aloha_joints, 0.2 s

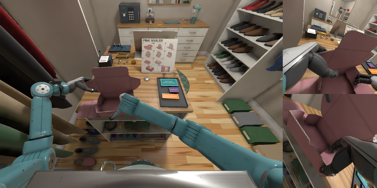R joints 42 -2 -65 97 1 -88 45, 442 88 63, 10 -6 -99, 92 37 7, 64, tips 16 7 124, 21 87 126, 4 86 125. L joints 19 23 15 99 69 -75 26, 516 264 155, 7 -86 -51, -99 -12 7, 46, tips 15 -16 125, 21 -77 125, 5 -77 126. Torso joints 361. Base. Head 0 50. Camera 127 0 552, 64 0 -77, 0 -100 0
[0.338, 0.409, 0.255, 1.724, 1.206, -1.317, 0.460, 0.48, 0.015, -0.016, 0.125, 0.021, -0.077, 0.125, 0.005, -0.077, 0.126, 0.741, -0.029, -1.133, 1.688, 0.014, -1.531, 0.781, 0.67, 0.016, 0.007, 0.124, 0.021, 0.087, 0.126, 0.004, 0.086, 0.125, 0.361, 0.000, 0.000, 0.000, -0.001, 0.872]

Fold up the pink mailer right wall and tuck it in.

[0.329, 0.420, 0.264, 1.735, 1.196, -1.313, 0.456, 0.47, 0.015, -0.016, 0.125, 0.021, -0.077, 0.125, 0.005, -0.076, 0.125, 0.817, -0.057, -1.155, 1.594, 0.136, -1.571, 0.770, 0.65, 0.016, 0.009, 0.124, 0.021, 0.087, 0.126, 0.005, 0.086, 0.126, 0.361, 0.000, 0.000, 0.000, -0.003, 0.872]
